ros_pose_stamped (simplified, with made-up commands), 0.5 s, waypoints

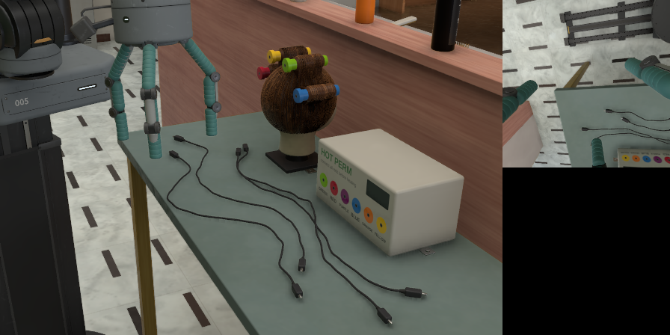R 576 1 326, 15 -6 -99, -94 -32 -12, 128. Base. Camera 1252 -440 659, -68 60 -42, 66 75 0
pose: {position: {x: 0.5757, y: 0.0008, z: 0.3261}, orientation: {x: -0.808, y: 0.584, z: -0.076, w: 0.019}}
gripper: {position: 0.1280}
base: {forward: 0.0000, left: 0.0000, turn_left: 0.000}

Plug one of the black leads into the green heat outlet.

pose: {position: {x: 0.6136, y: 0.0979, z: 0.3075}, orientation: {x: -0.653, y: 0.746, z: -0.021, w: 0.133}}
base: {forward: -0.0002, left: 0.0000, turn_left: 0.000}
